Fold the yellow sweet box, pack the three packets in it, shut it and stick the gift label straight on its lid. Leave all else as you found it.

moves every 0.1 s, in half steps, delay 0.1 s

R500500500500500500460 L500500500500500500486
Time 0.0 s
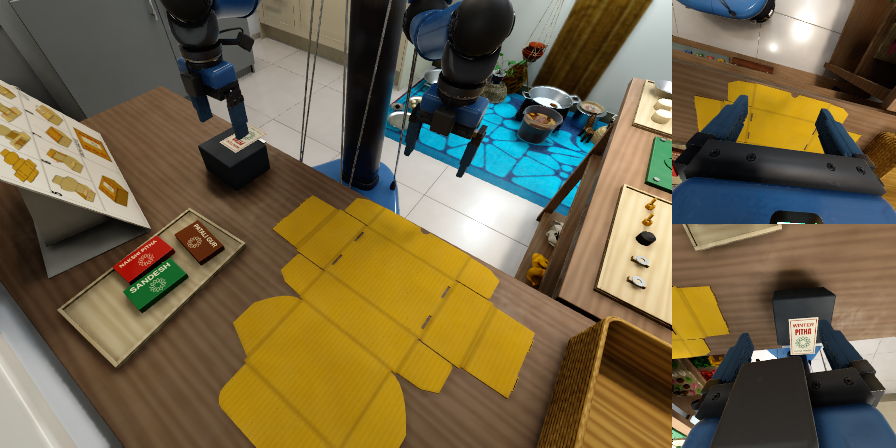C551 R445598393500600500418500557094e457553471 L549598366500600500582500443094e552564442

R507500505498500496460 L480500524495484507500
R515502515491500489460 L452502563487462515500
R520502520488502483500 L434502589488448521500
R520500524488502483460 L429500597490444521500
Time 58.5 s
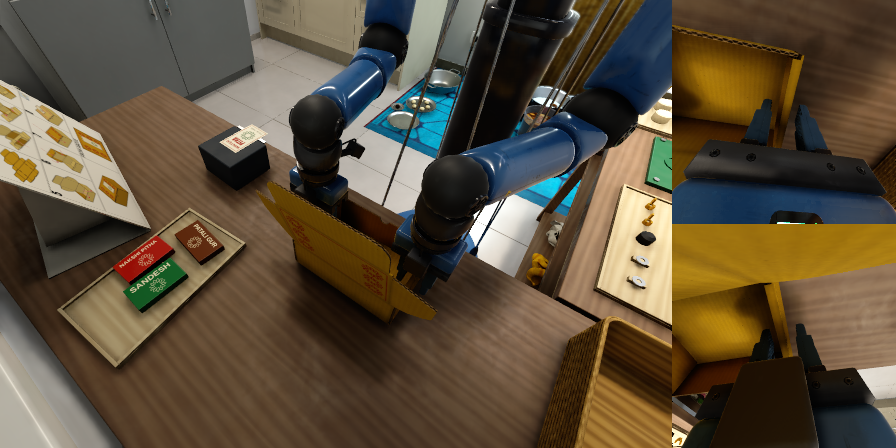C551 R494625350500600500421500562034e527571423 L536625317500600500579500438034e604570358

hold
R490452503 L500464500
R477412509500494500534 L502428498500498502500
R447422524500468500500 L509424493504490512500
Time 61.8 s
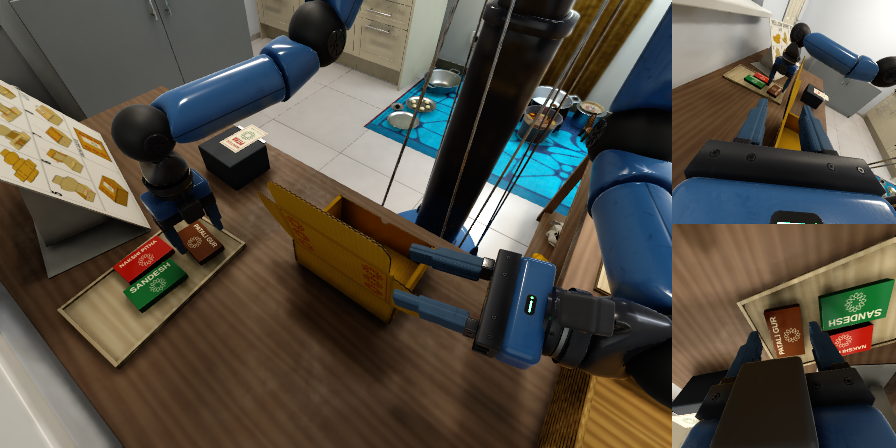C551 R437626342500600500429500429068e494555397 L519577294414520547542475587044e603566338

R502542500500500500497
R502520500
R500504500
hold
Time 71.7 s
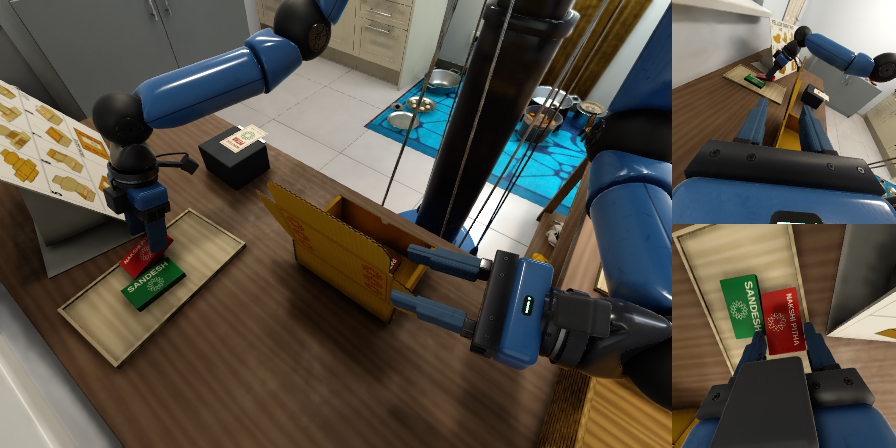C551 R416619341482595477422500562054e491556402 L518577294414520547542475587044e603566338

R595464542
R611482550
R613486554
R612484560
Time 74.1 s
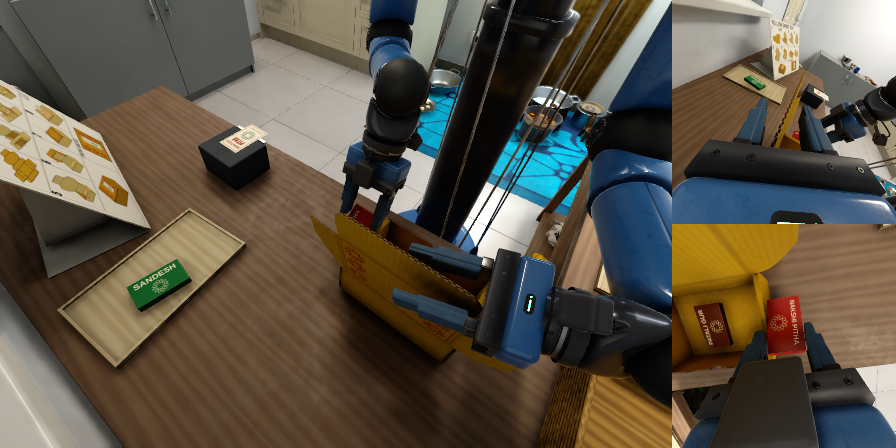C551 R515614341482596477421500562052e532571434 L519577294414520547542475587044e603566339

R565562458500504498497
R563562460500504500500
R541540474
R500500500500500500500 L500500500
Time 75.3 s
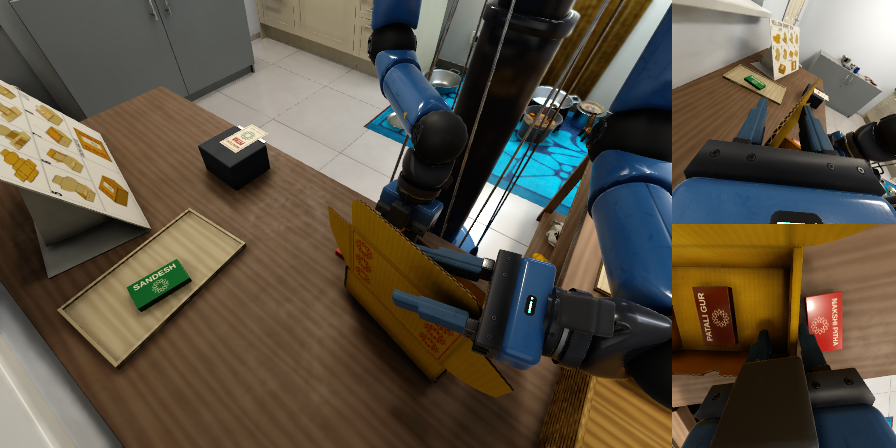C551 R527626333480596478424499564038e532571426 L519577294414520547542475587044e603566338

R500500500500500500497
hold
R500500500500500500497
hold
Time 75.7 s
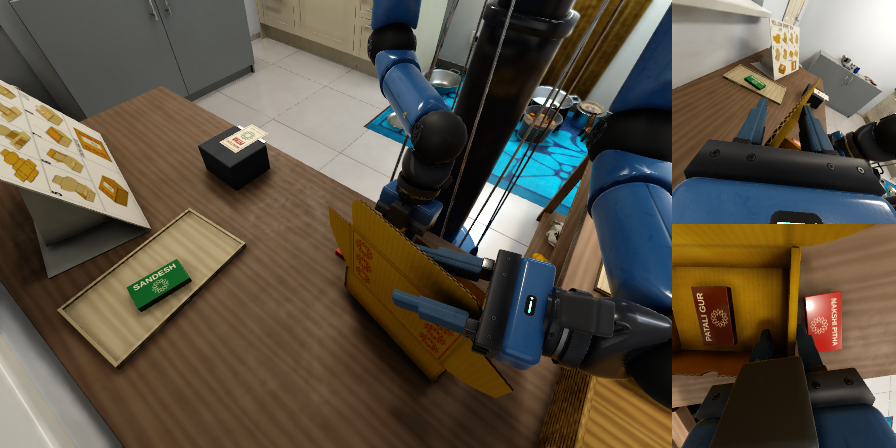C551 R527626333480596478424499565032e532571426 L519577294414520547542475587045e603566338

R500500500500500500497 L500500502500500500497
L500500502500500500496
R502500498500498498497
L498500500500498500509
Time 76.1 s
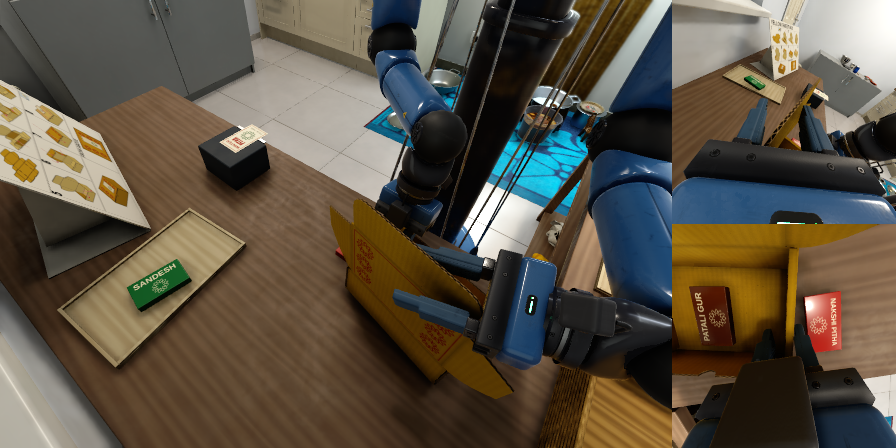C551 R527626333480596478424499565027e532571426 L519577294414520548543476587045e603566338

R500500498498500500497 L498500500
R500500498
R502500498500500500497
hold
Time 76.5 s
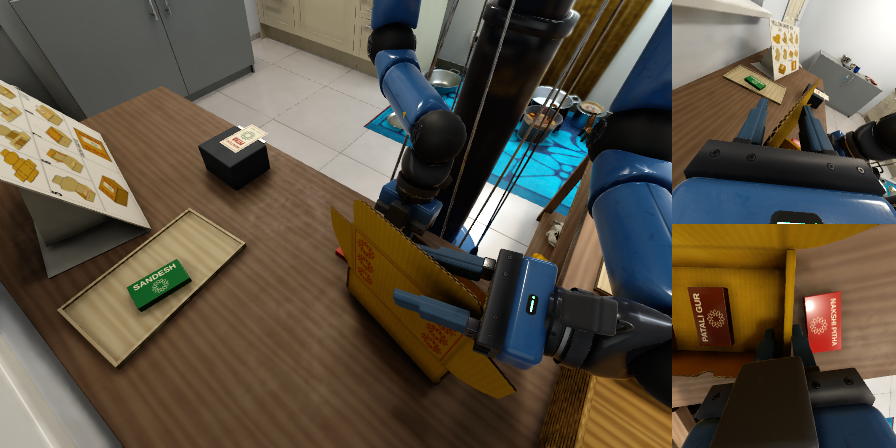C551 R527626334480595478424499565022e532571426 L519577294414520547542476587044e603566338

R502500498500498498497
hold
R502500498500500500497
hold
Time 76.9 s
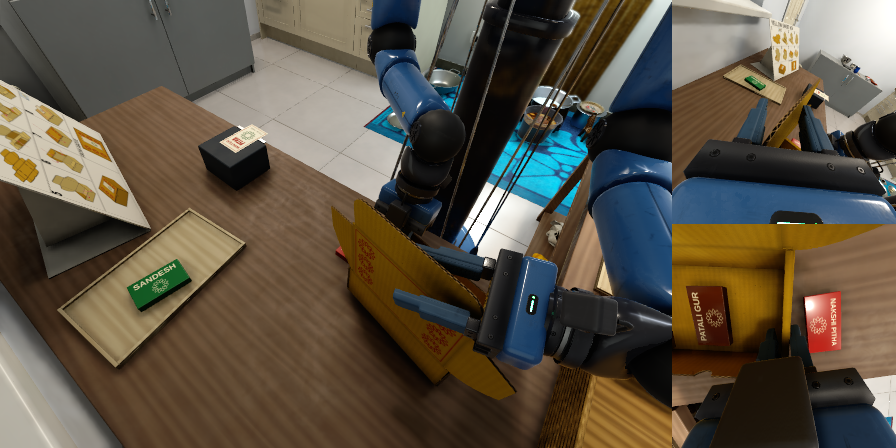C551 R527626334481596478423499564019e532571426 L519577294414520547542476587044e603566338

R500500500500500500497
hold
hold
hold
R500500500500500500500
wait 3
R500500500500498500540 L498502502500500500536
R500500500500498500540
R500500500500500500540
R500500500500500500540
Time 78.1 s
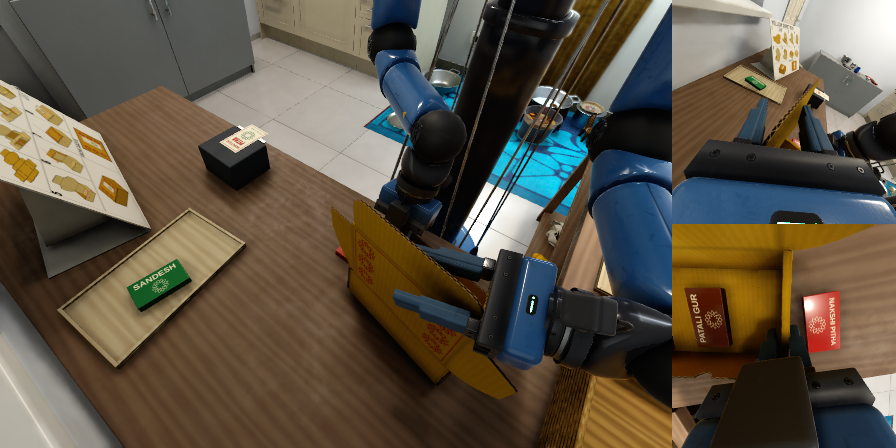C551 R526626334480596479424499565018e532571426 L519577294414520547542476587044e603566338

R500500500500498500540
R500500500500498500528
hold
hold
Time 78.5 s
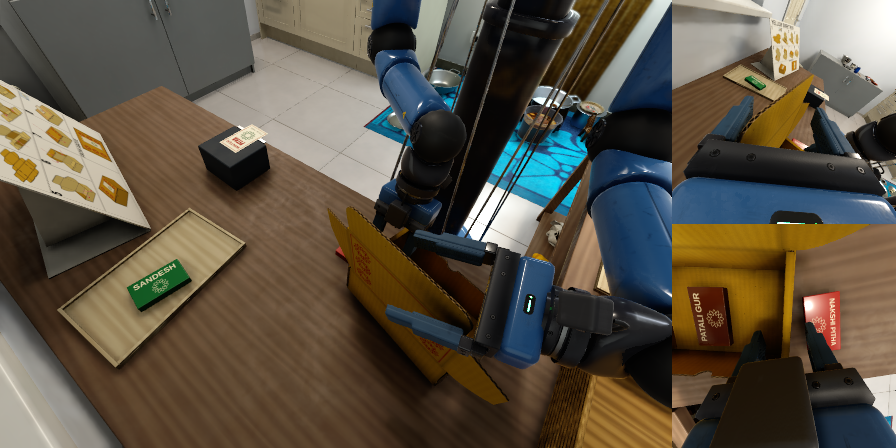C551 R526626334480596478424499565059e532571426 L518577294414520547542476587080e603566339

hold
hold
R500496500
R502478500501500496500
R504458499505500493500 L503498495
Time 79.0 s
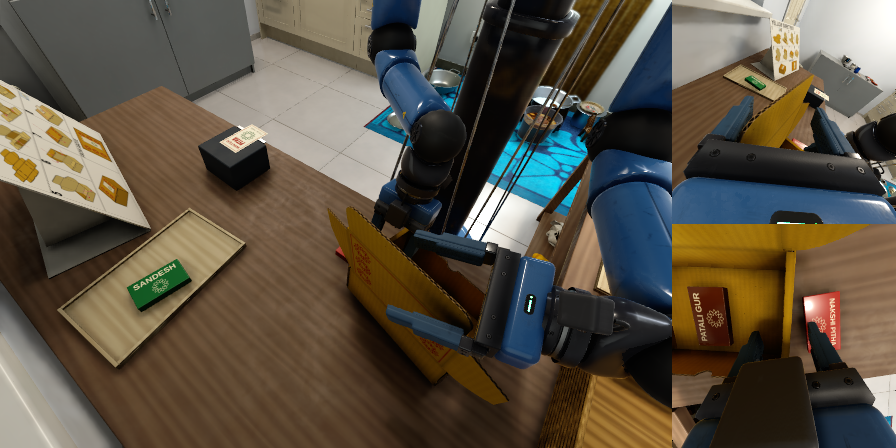C551 R527625334480596479424499565064e532571426 L519577294414520547542476587080e603566339

R502448500507500493500 L521494466
R500450502507500493500 L539492438
R493460507509502493500 L547490424
R486472514511502492500 L547492422
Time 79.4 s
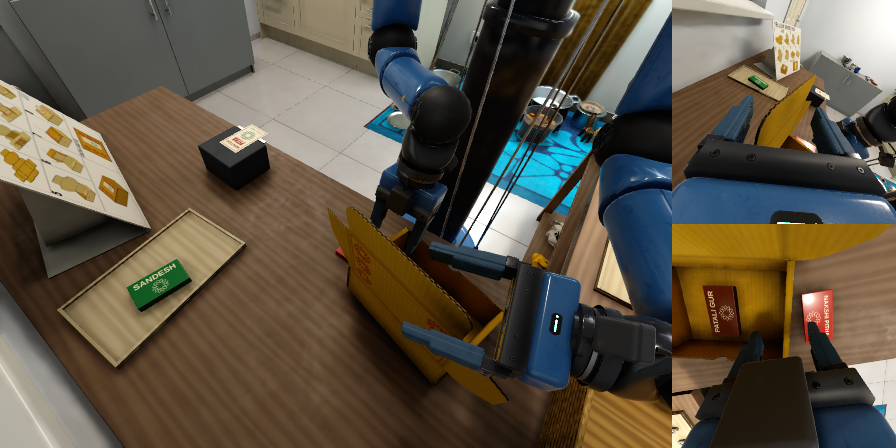C551 R527615334485597482424500565064e532571423 L523576287414520547542476587080e603564334

R473486522511502490500 L545490424
R464498530512502488500 L542490431
R463502534514502488500 L526494458
R464504532514502488500
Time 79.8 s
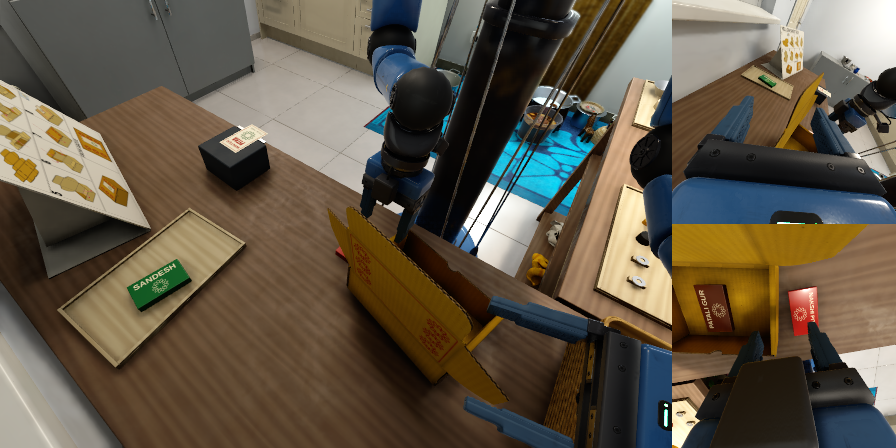C551 R520612339494600492425500566064e530571422 L534574269414520547542476587080e604557319

R471514525511502490500
R480524517507502493500
R489518510504500497500
hold
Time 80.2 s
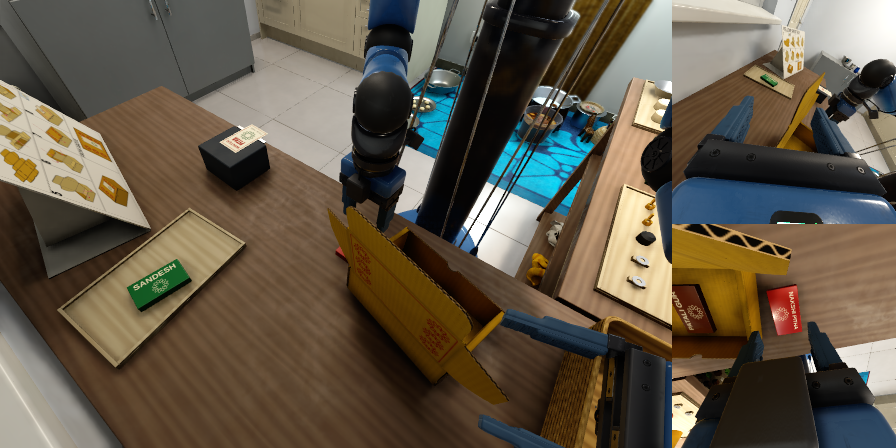C551 R515616344501600500426501567064e529571422 L534574269414520547542476587080e604557319

hold
hold
hold
R500528502
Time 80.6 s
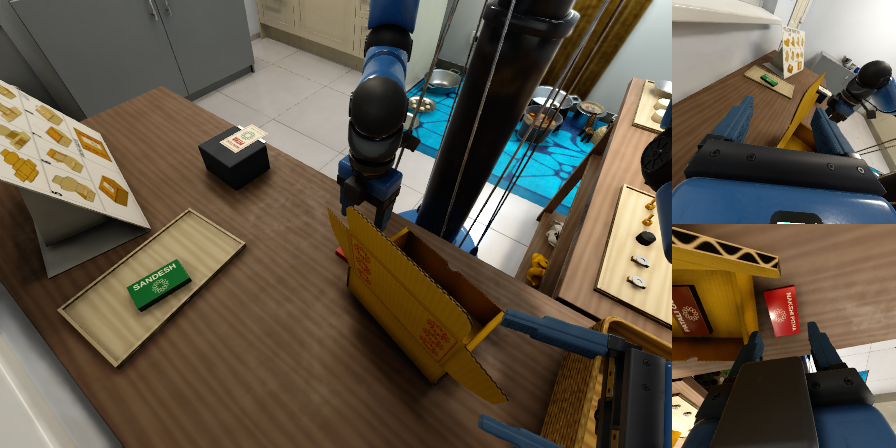C551 R515616344500600500425500567064e529571422 L534574269414520547542476587080e604557319

R500556502
R502568502
R502566502
R502558502
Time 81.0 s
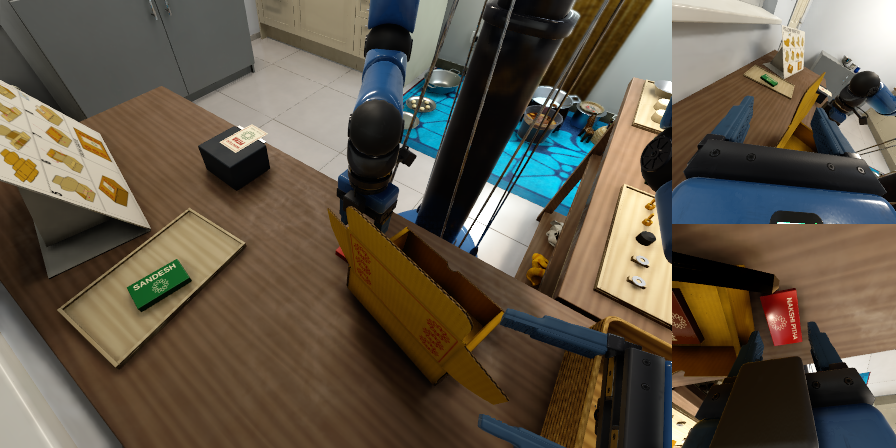C551 R515626344500600500425500567064e530571423 L534574269414520547542476587080e604557319

R500546500
R500526500
hold
hold
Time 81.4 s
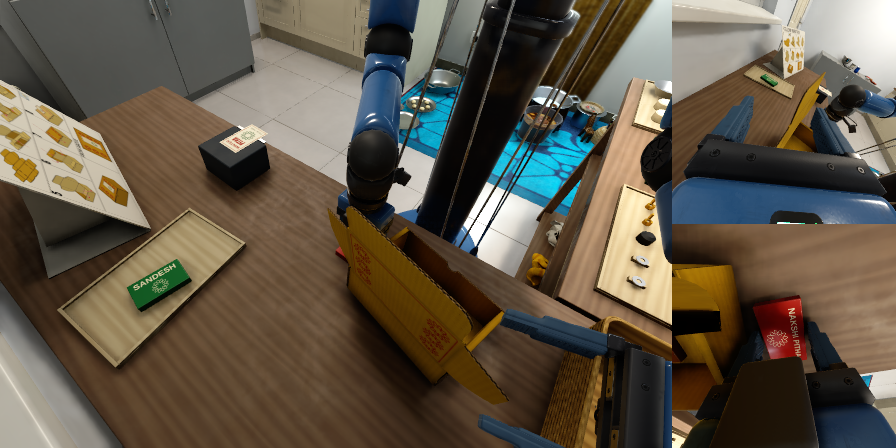C551 R515636344500600500425500567064e530571423 L534574269414520547542476587080e604557319

R500498500500500500497
hold
hold
hold
R500500502500500500497
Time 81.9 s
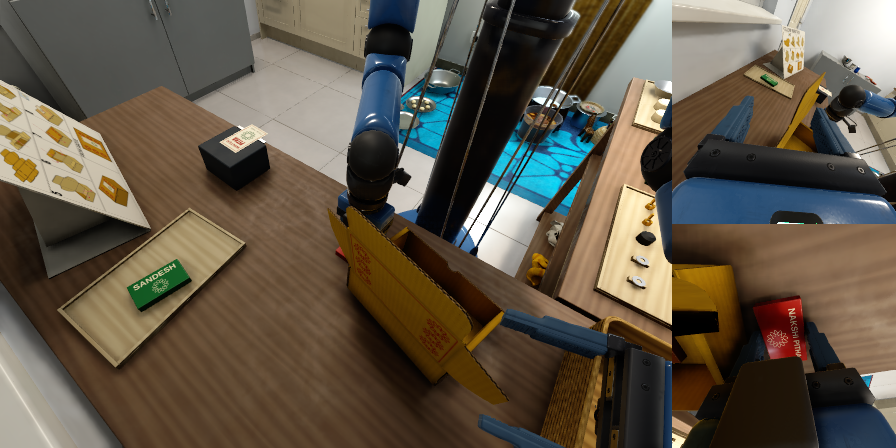C551 R515636344500600500425500567061e530571423 L534574269414520547542476587080e604557319

hold
R500500500500500500497
hold
R500498500500500500497
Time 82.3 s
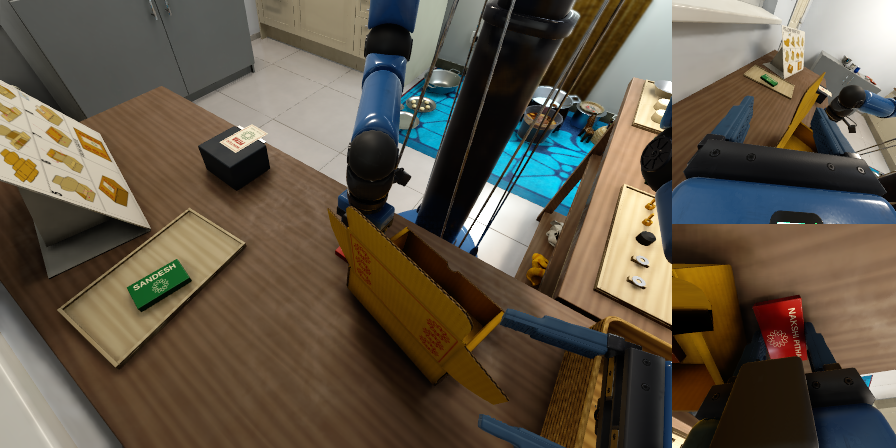C551 R515636345500600500425500567054e530571423 L534574269414520547542476587080e604557319

hold
R500496500
R500478500
R500456500
R500434502
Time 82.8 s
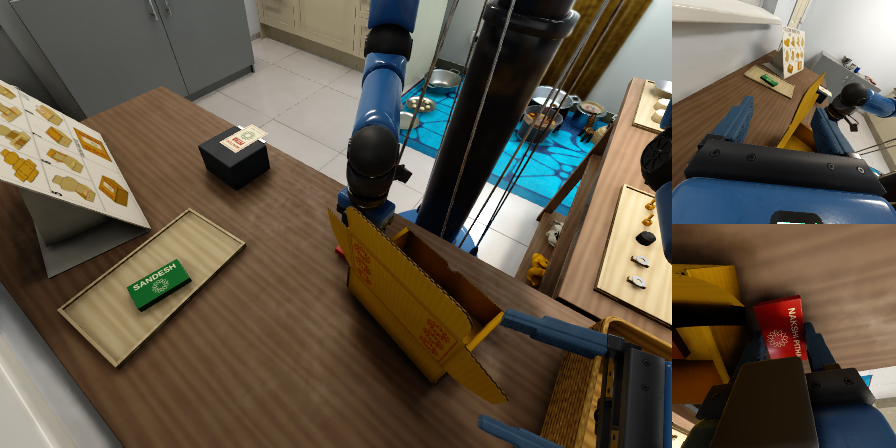C551 R515631344500600500425500567054e530571423 L534574269414520547542476587080e604557319

R500418502
R500412500
R500418500
R500450500
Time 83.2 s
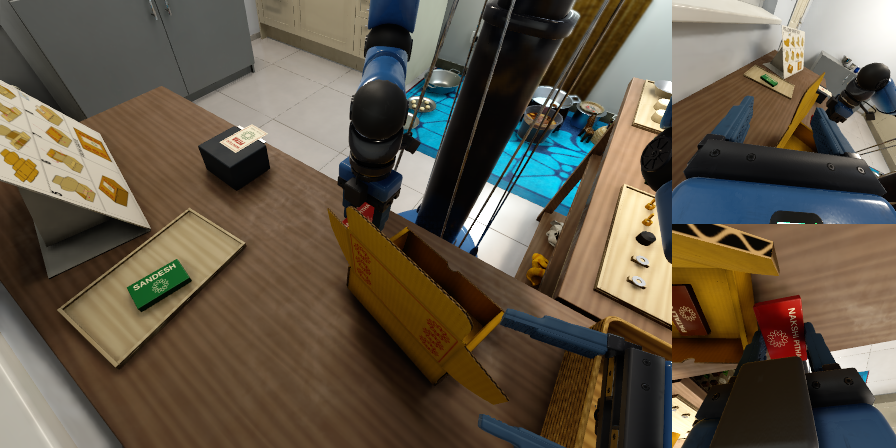C551 R515615345500600500425500567054e530571423 L534574269414520547542476587080e604557319

R500484500
hold
hold
R522498468500508500500
R541498437500516500500
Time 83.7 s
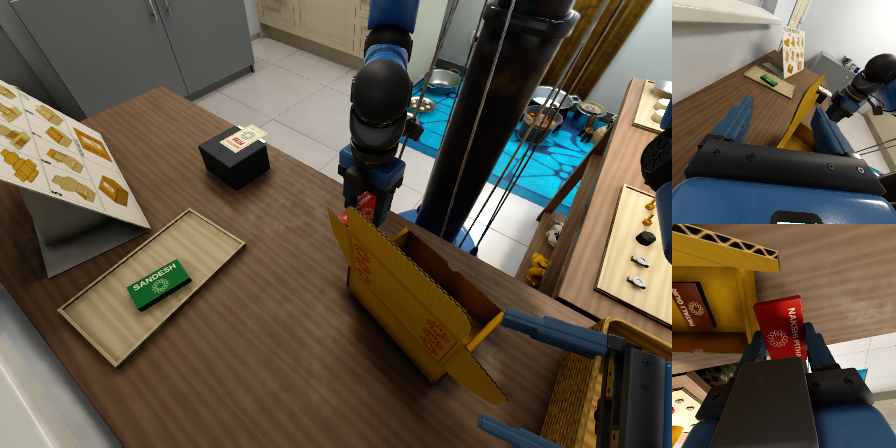C551 R515611345500600500425500567054e529570421 L534574269414520547542476587080e604557319

R550498426500518500500
R550500428500516500500 L502500498
R547506434500516500500
R540516443500516500500
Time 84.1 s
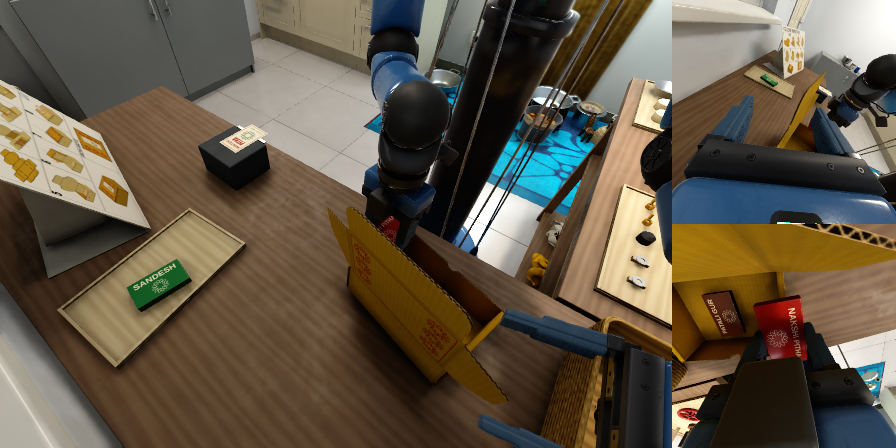C551 R525611330500600500434500575054e530568408 L534574269414520547542476587080e604557319

R527538464
R513560482
R503576495
R500580500
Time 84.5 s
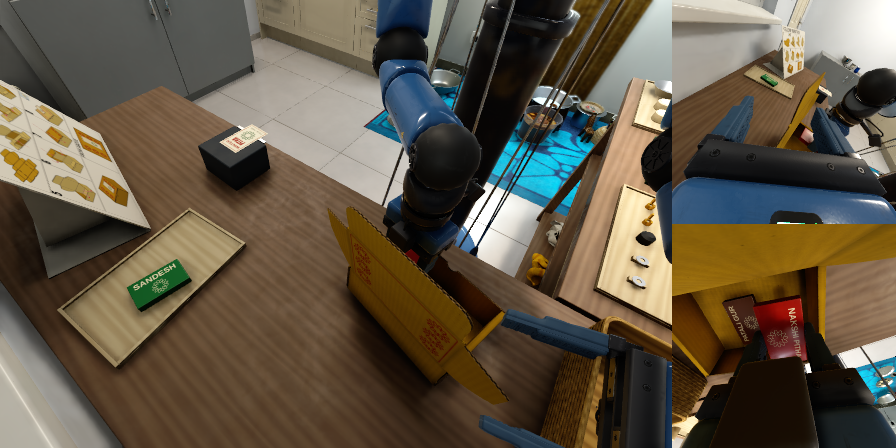C551 R531619321500600501440499580054e531565401 L534574269414520547542476587080e604557319

R498566502
R500544500
R503522495
R507508493
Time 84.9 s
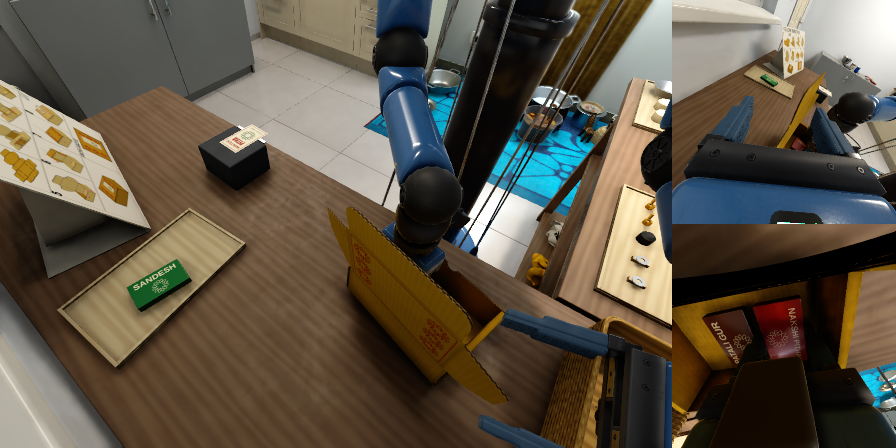C551 R531634321500600501440499580054e531565400 L534574269414520547542476587080e604557319

R508502489
R510502486500502500511
hold
hold
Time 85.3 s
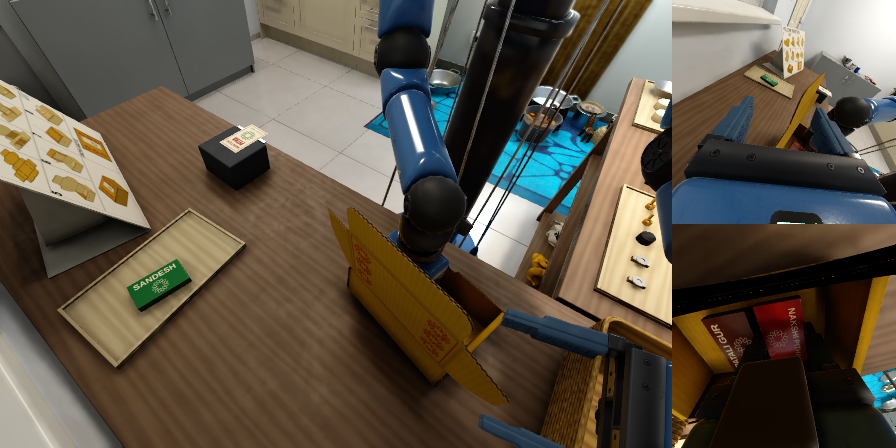C551 R533635318500600501440499580054e532564397 L534574269414520547542476587080e604557319

hold
R500494500
R500462500
R500428500
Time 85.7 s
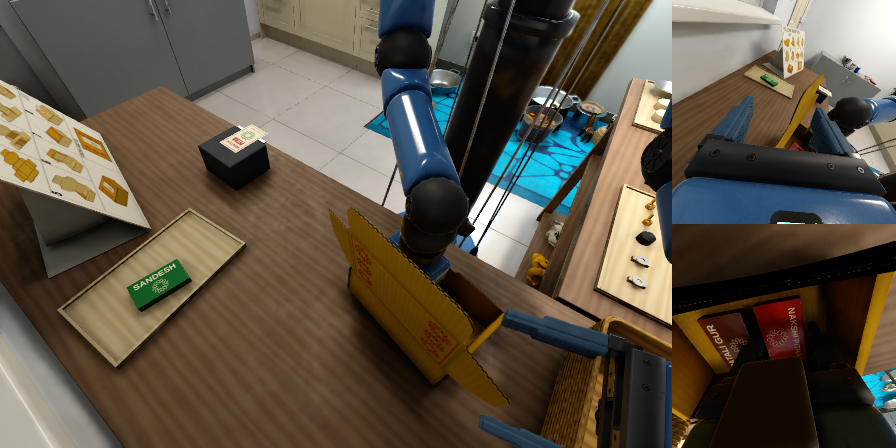C551 R533634318500600501440499580065e532564398 L534574269414520547542476587080e604557319

R499416504
R493422509500500500497
R481440523
R467460539
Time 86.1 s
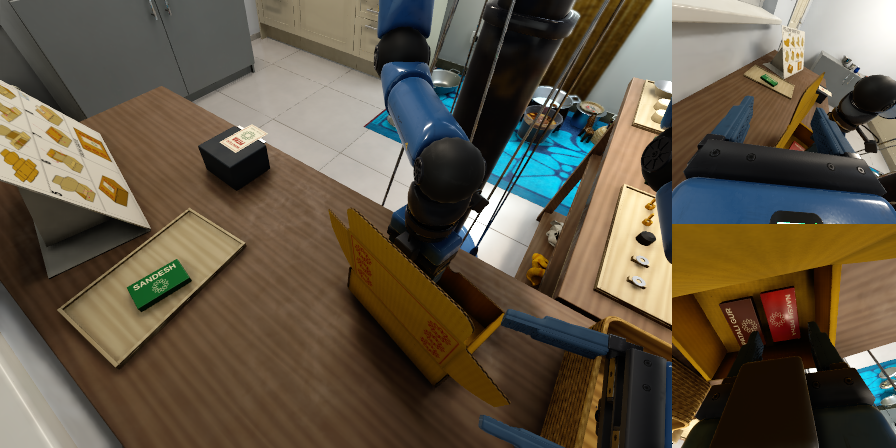C551 R533618319500600500440500580065e532565399 L534574269414520547542476587080e604557319

R453480553
R450494558
R467500539500500500497
R488500514
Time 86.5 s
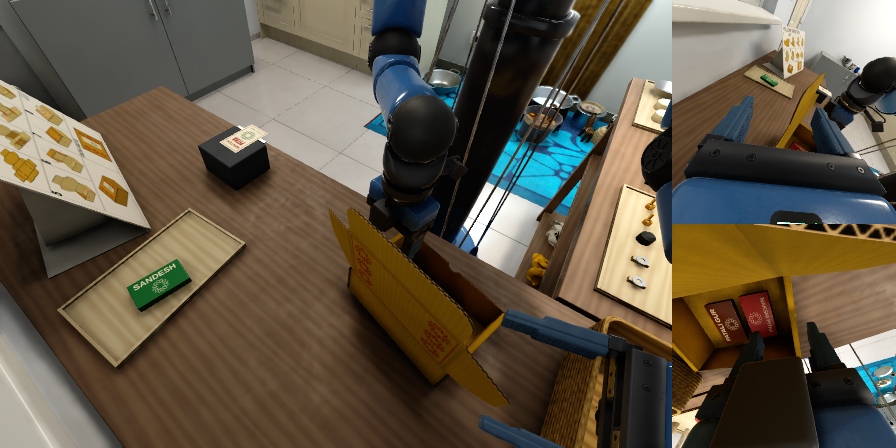C551 R523613331500600500440500580059e529568410 L534574269414520547542476587080e604557319

R498500500502500502497
R502500498
R502500498500500500497
hold
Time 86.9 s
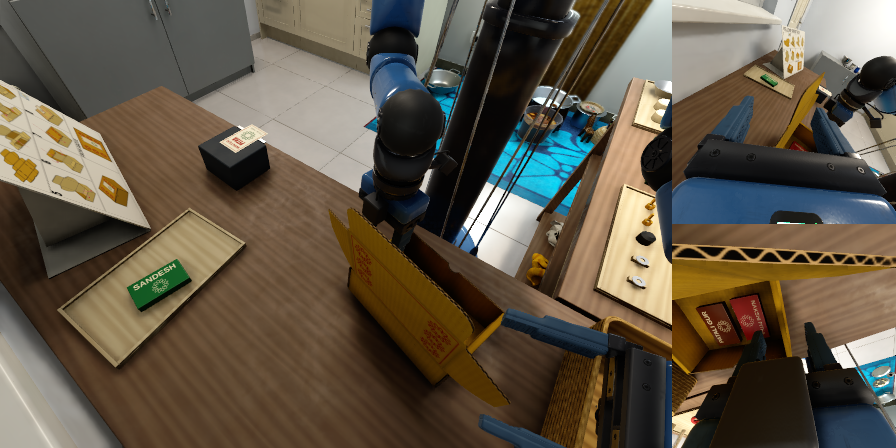C551 R522613331500600500440500580056e529568409 L534574269414520547542476587080e604557319

R500500502500500500497
hold
R500498500500500500497
R500498500
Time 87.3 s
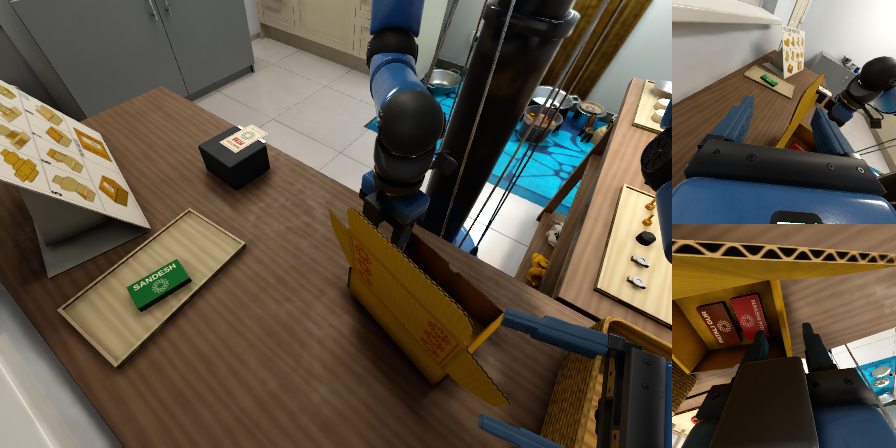C551 R522613331500600500440500580050e529568409 L534574269414520547542476587080e604557319

R500500500500500500497
hold
R500500502500500500497
hold
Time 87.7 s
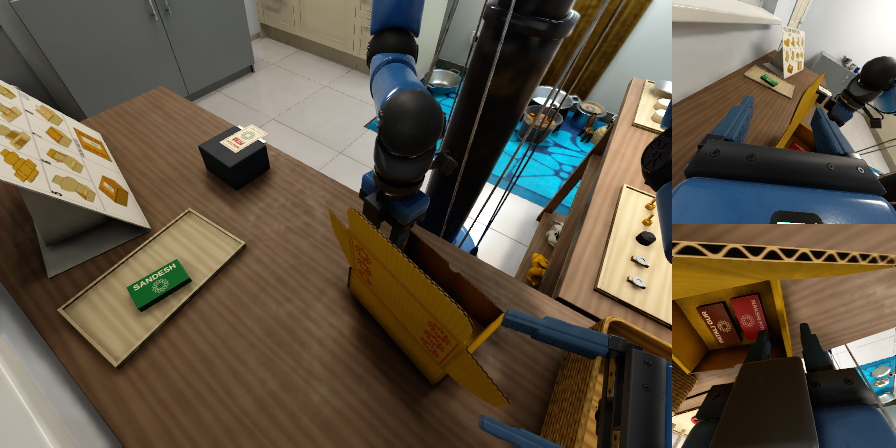C551 R522613331500600500440500580041e529568409 L534574269414520547542476587080e604557319

R500498500500500500497
R500510500500500500493
R500532498500500500494
R502550498
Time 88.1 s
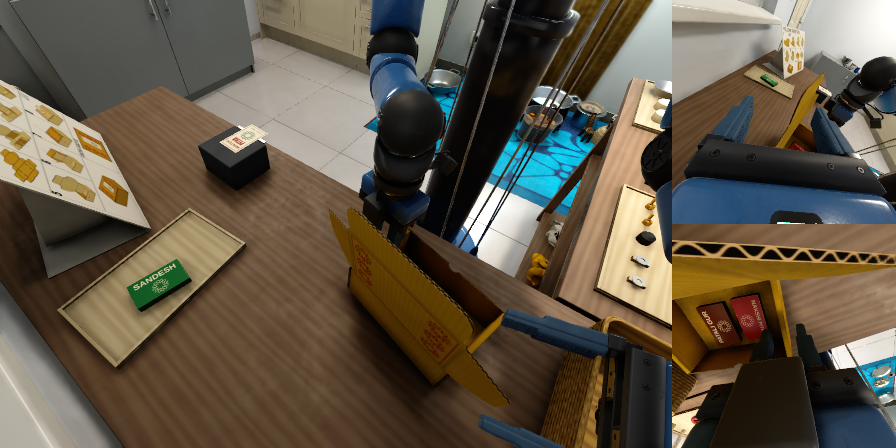C551 R522615331500600500440500580032e529568410 L534574269414520547542476587080e604557319

R502554500
R502544500
R500522500498498500500
R500504500
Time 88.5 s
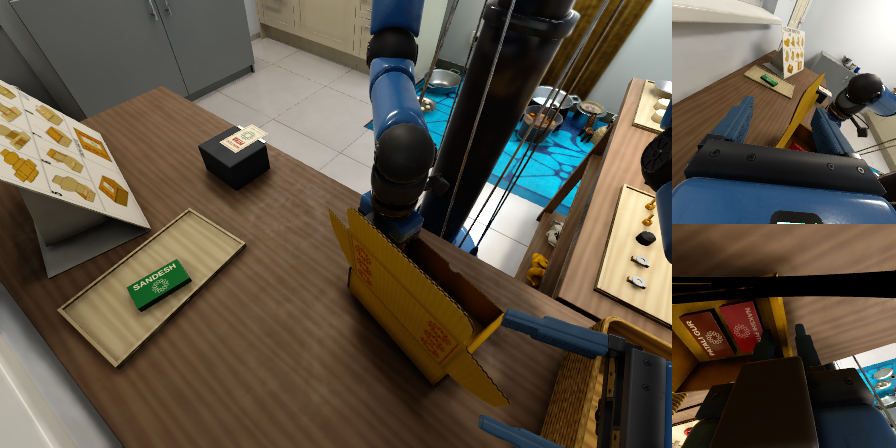C551 R523624331500600501440500580032e529568410 L534574269414520547542476587080e604557319

R500498500500500500500
R500498500500500500493
hold
hold
hold
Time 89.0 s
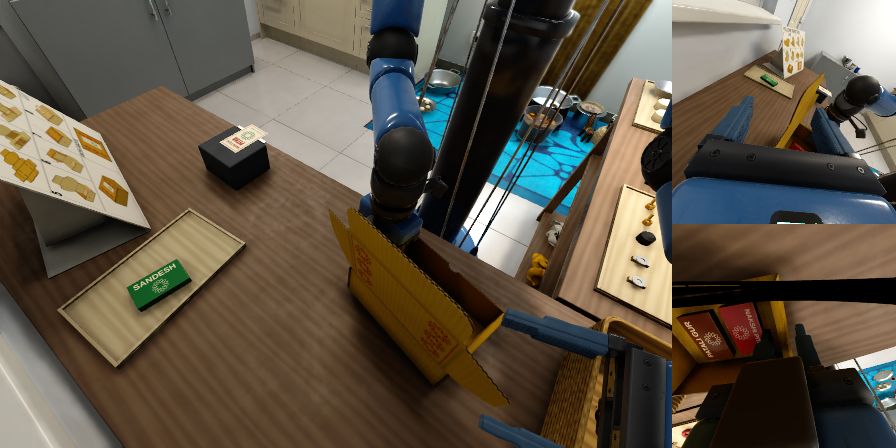C551 R522625331500600500439500580032e529569411 L534574269414520547542476587080e604557319

R500500500500500500493
R500500500500500500493
R500498500500500500493
R500498500500500500493
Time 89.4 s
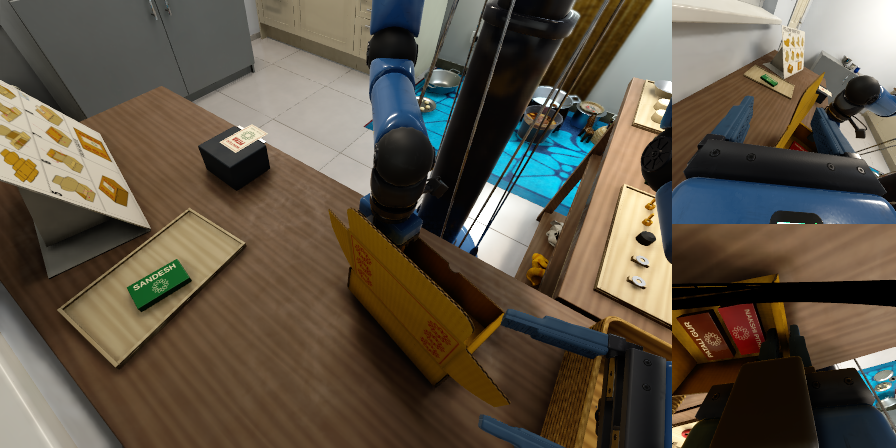C551 R522625331500600500439500580018e529568410 L534574269414520547542476587080e604557319

R500500500500500500494
R500500502500500500496
hold
hold
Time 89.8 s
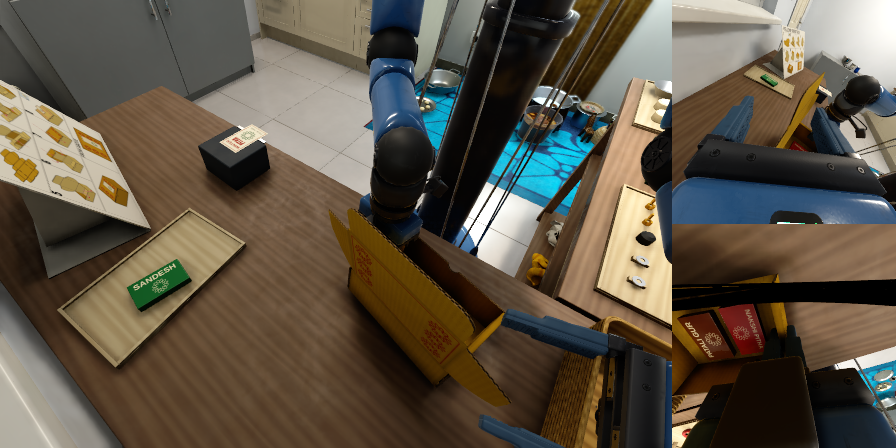C551 R522625331500600500440500580010e529569410 L534574269414520547542476587080e604557319

R500500500500500500497
R500500500500500500497
R500500500500500500497
hold
R496500503500498500500
R489498508500496500500
R478498515500494500500
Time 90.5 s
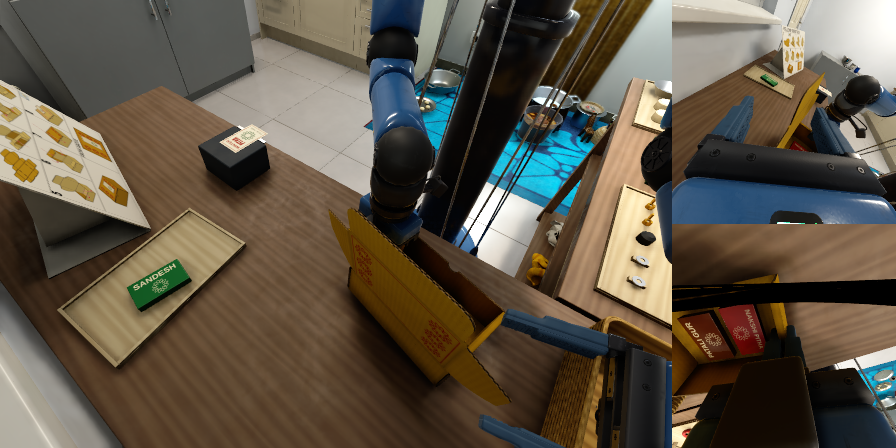C551 R522625331500600500439500579009e529569411 L534574269414520547542476587080e604557319

R463498526500490500497
R451498536500488500500 L496500511500500500493
R443498539500486500500 L486502530498500500500
R439498541500484500500 L479504548496500503500
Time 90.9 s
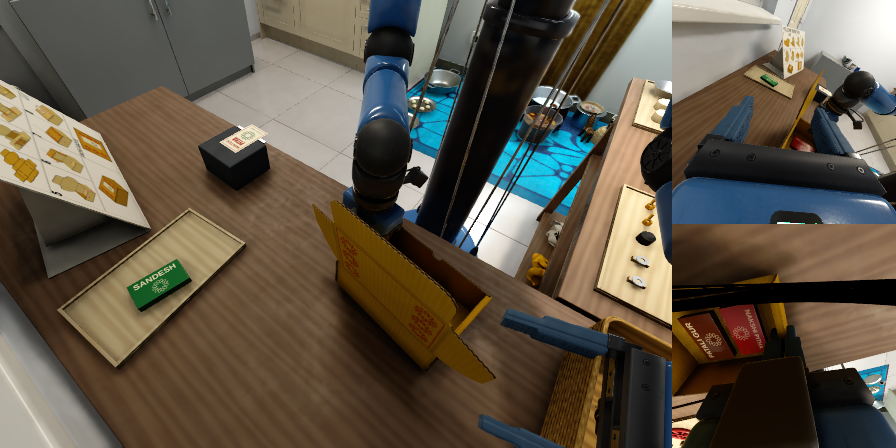C551 R515625336500600500434500575009e528569415 L534574270414520547542476587080e604558319

R439498541500484500500 L475504552496500503500
R441498541500484500500 L475502552496500503493
R447500536500486500500 L477502552
R458500529500490500500 L477504552498500502493
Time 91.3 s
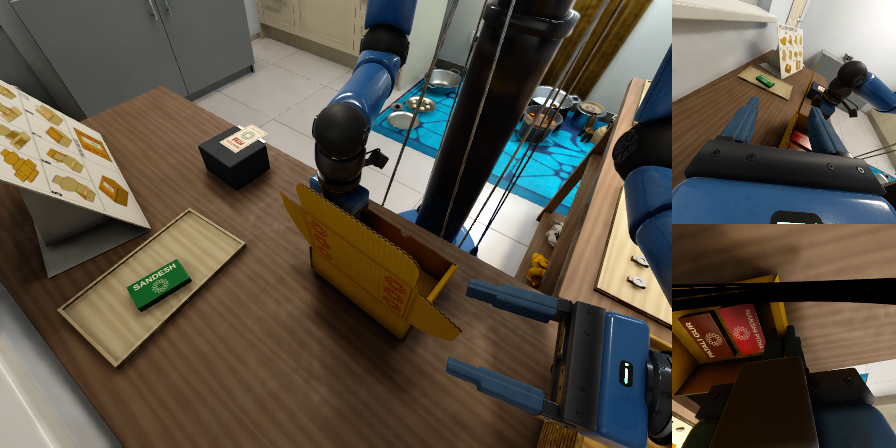C551 R501625345500600500425500566009e527570420 L529575280414520546542479588067e604563329

R471500521500492500500 L477504550496500503500
R483500511500496502525 L477504550496500503493
L477504552496500503500
R498500502500500500500 L482502541498500502493
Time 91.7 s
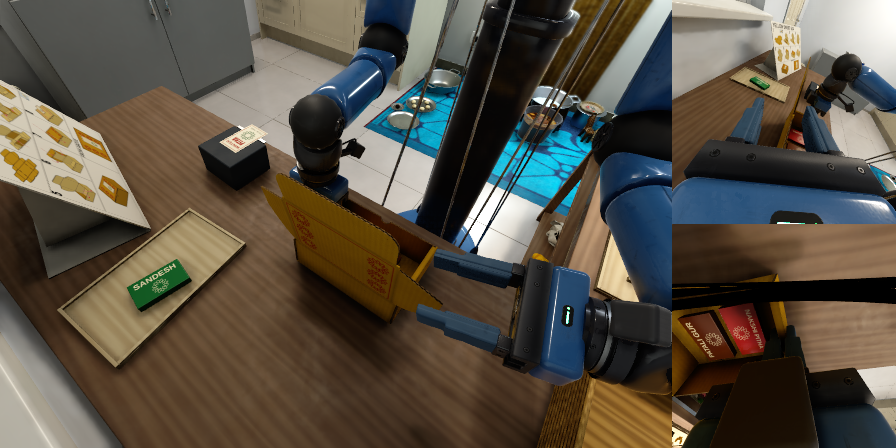C551 R494625350500600500421500561009e527570423 L523576293413520546542482589053e605567341

L491500520
hold
hold
L500500500
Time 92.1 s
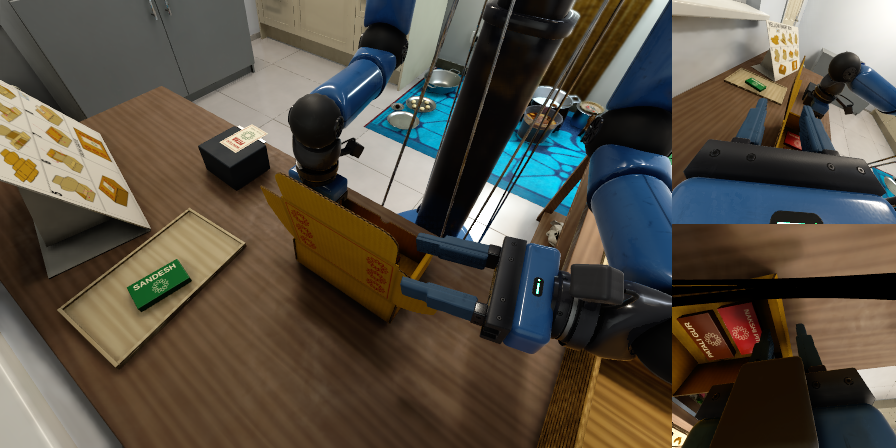C551 R494625350500600500421500561034e527571423 L521576297413520546543483589046e606568343

R502500500
L500500502498500500497
hold
hold
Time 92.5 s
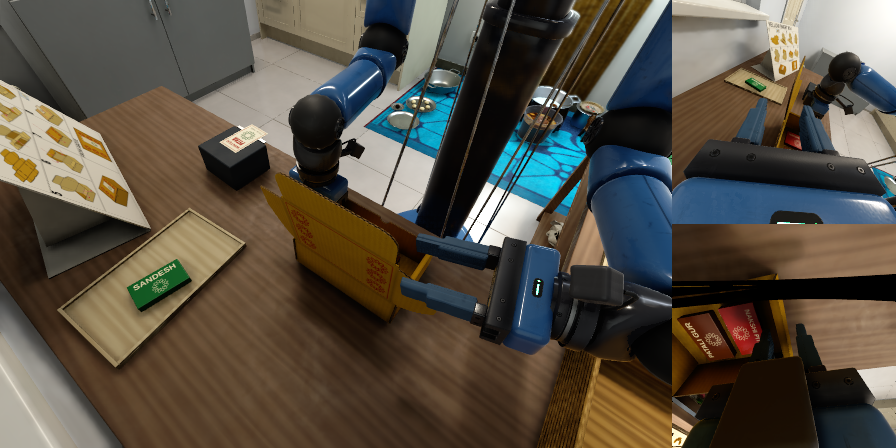C551 R494625350500600500421500561034e527571423 L521576297413520545543483589046e606568343

hold
R492454503
R479414509500500500534
R451424522496504503500
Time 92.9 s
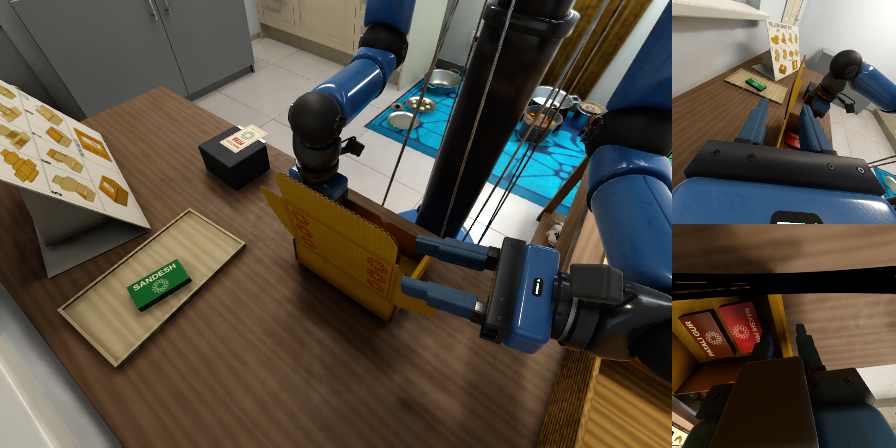C551 R494621350500600500421500561034e527571423 L521576297413520545543483589043e606568343

R422456536495506507500
R400478545493508507500
R389488545493508507500
R391496526493508509500
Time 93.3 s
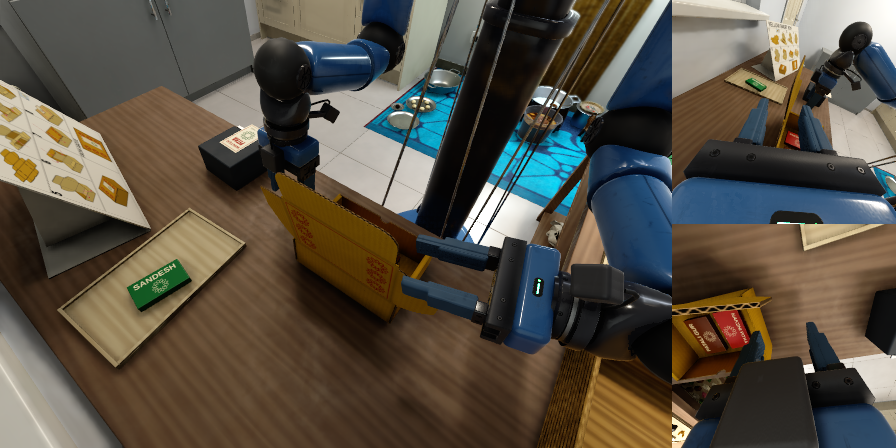C551 R478610357497600496424500564068e525570423 L521576297413520545543483589043e606568343

R397504499493508509500
R403514460491508509500
R410522428491508509500
R412524414493508509500
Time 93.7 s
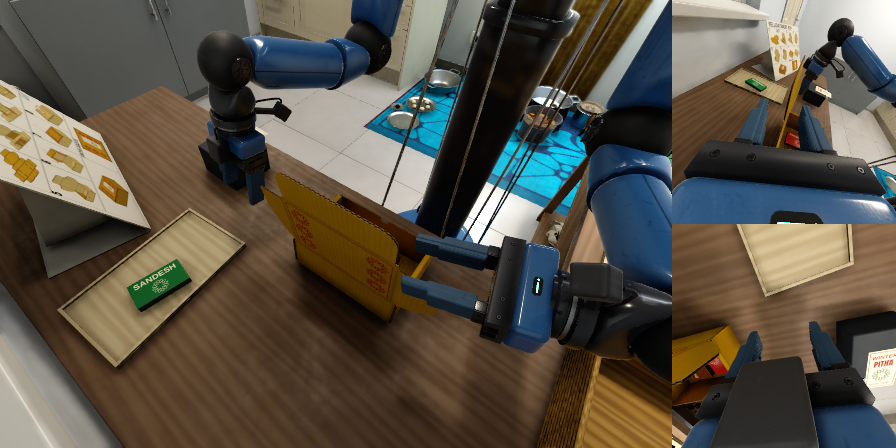C551 R455611357491599490428500569068e517569417 L521576297413520545543484589043e606568343

R414524410493508509500
R414524410491508509500
R416524411491508509500
R423520420491506509500
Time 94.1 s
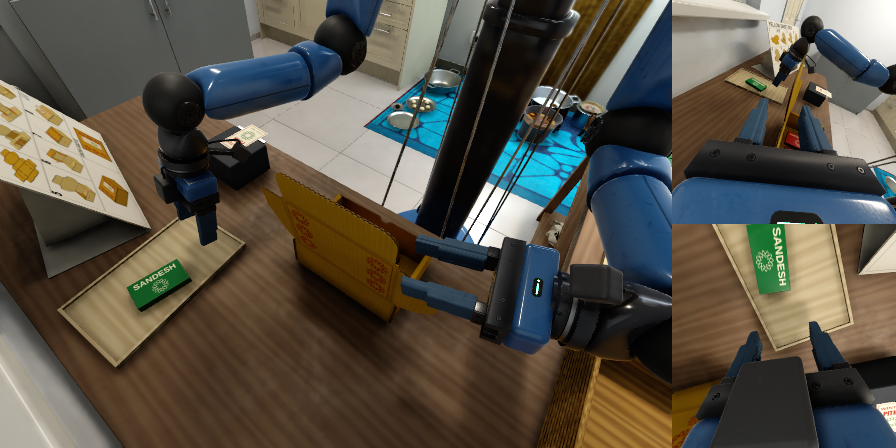C551 R434617335483597485433500574068e498558399 L521576297413520545543483589043e606568343

R433518429491506507500
R447514443493504507500
R473506468497502505500
hold
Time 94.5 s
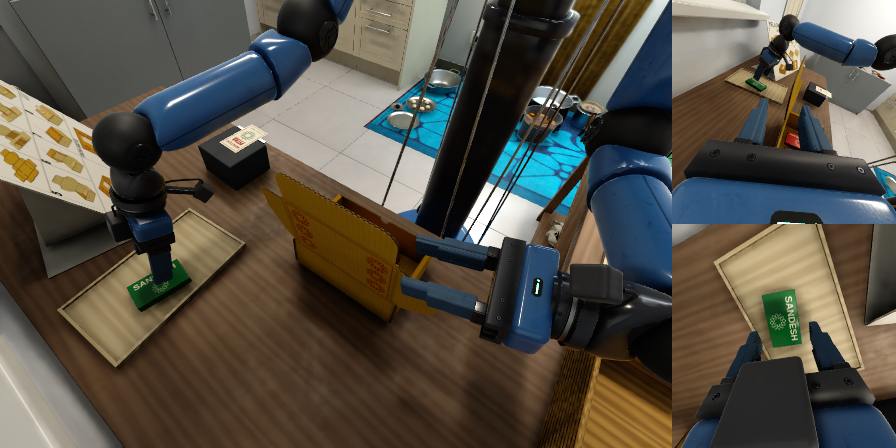C551 R422621323478596482435500576068e489549389 L521576297413520545543483589043e606568343

hold
hold
R500500500
hold
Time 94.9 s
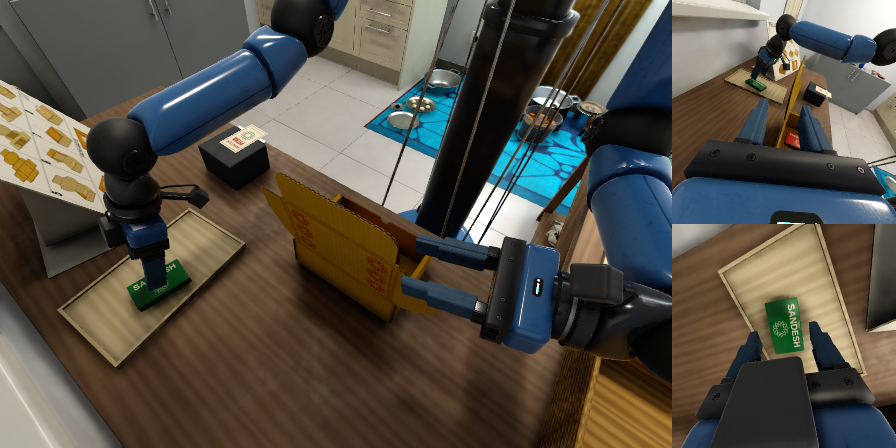C551 R421621322478596481435500576068e489548388 L521576297413520545543484589043e606568343

R498520500
R498542500
R498550500
R500546500500500500497
